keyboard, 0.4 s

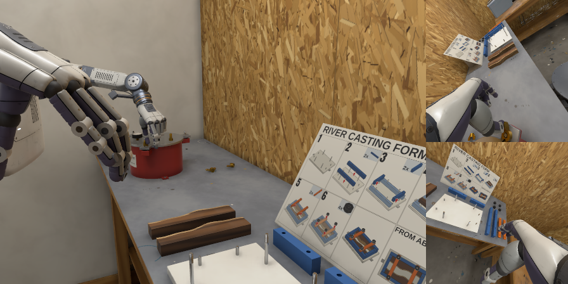R -154 103 326, 0 100 0, 99 0 12, 96, tips 15 -12 123, 21 106 124, 4 106 125, -13 107 122, -28 104 102. L -224 294 1178, 0 100 0, -63 0 78, 35, tips 8 -13 123, 15 -82 126, 7 -43 74, -10 -40 66, -21 -40 59. Camera 450, 0 24 97, 100 2 0

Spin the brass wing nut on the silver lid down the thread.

L> a18 w23 x4 thumb 5 0 1
